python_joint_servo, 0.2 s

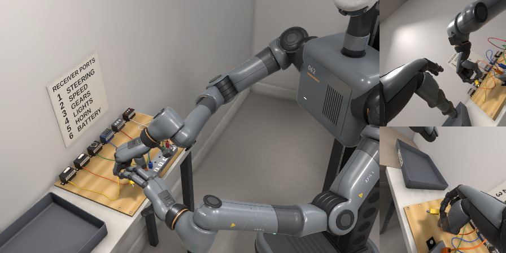R joints 55 23 -45 77 13 -77 63, 744 -80 73, 18 -3 -98, 96 -21 18, 0, tips 18 37 108, 24 51 109, 6 44 67, -13 41 60. L joints 43 24 -6 72 108 -53 -83, 741 67 150, 54 -68 -50, -3 58 -82, 96, tips 17 13 122, 29 -106 123, 6 -107 125, -18 -107 121. Torso joints 572. Camera 842 789 929, -26 -74 -62, -93 37 -5
right.servo_j([0.962, 0.409, -0.779, 1.348, 0.231, -1.347, 1.097])
right.gripper.move(0.000)
right.move_thumb(0.018, 0.037, 0.108)
right.move_index(0.024, 0.051, 0.109)
right.move_middle(0.006, 0.044, 0.067)
right.move_ring(-0.013, 0.041, 0.060)
left.servo_j([0.748, 0.421, -0.100, 1.259, 1.886, -0.929, -1.447])
left.gripper.move(0.096)
left.move_thumb(0.017, 0.013, 0.122)
left.move_index(0.029, -0.106, 0.123)
left.move_middle(0.006, -0.107, 0.125)
left.move_ring(-0.018, -0.107, 0.121)
torso.move(0.572)

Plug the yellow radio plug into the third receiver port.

right.servo_j([0.972, 0.458, -0.827, 1.445, 0.167, -1.376, 1.044])
right.move_thumb(0.018, 0.041, 0.106)
right.move_index(0.024, 0.047, 0.107)
right.move_middle(0.006, 0.044, 0.066)
right.move_ring(-0.013, 0.041, 0.059)
left.servo_j([0.747, 0.420, -0.100, 1.259, 1.886, -0.929, -1.450])
torso.move(0.573)
